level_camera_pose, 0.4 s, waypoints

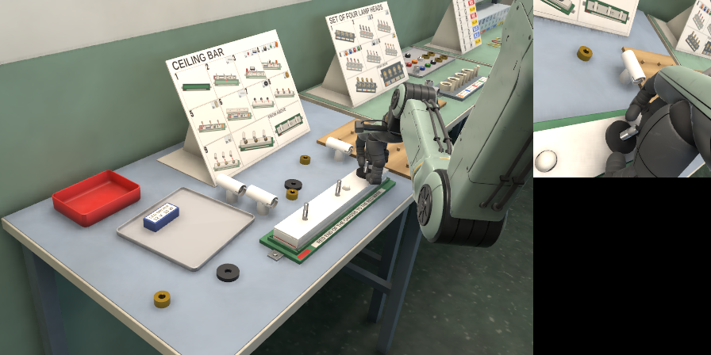R 275 581 1036, 0 100 -1, -12 1 99, 30, tips 22 22 129, 22 90 130, 8 52 89, -13 49 80. Base. Camera 624, 4 50 86, 100 -7 0
R569645509500600499488501599030t500500500i500500500m500500500r500500500 B500500500

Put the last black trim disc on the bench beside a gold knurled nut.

R569647509500600500488500599028t500503500i500498500
